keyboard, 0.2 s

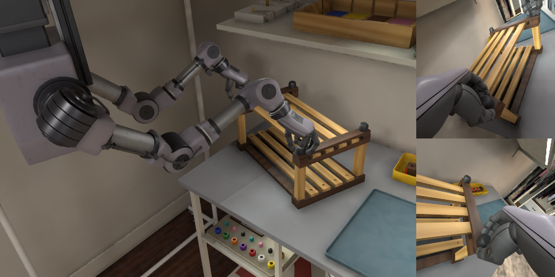R 211 695 988, 0 100 0, 96 1 -29, 30, tips 15 25 124, 22 69 125, 5 71 126, -12 42 56, -27 39 51. L 47 695 1349, 0 100 0, -99 0 16, 30, tips 15 -24 124, 22 -69 125, 5 -70 125, -12 -42 57, -28 -39 52. Base. Camera 924, -6 54 84, 99 11 0

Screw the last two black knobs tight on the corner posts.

R> a1 s1 q23 z2 ring 0 -1 5 little 0 0 4 L> d1 q23
